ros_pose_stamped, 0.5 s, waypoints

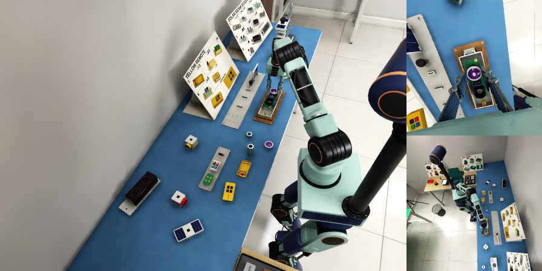R 211 -602 877, 0 -1 -100, -97 23 0, 39. Base. Camera 265 686 2036, 18 -61 -77, -98 -19 -8
pose: {position: {x: 0.2110, y: -0.6024, z: 0.8767}, orientation: {x: 0.619, y: -0.785, z: 0.003, w: 0.002}}
gripper: {position: 0.0390}
base: {forward: 0.0000, left: 0.0000, turn_left: 0.000}

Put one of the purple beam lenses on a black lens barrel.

pose: {position: {x: 0.2109, y: -0.6024, z: 0.8768}, orientation: {x: 0.615, y: -0.788, z: 0.002, w: 0.003}}
gripper: {position: 0.0492}
base: {forward: 0.0000, left: -0.0001, turn_left: 0.000}
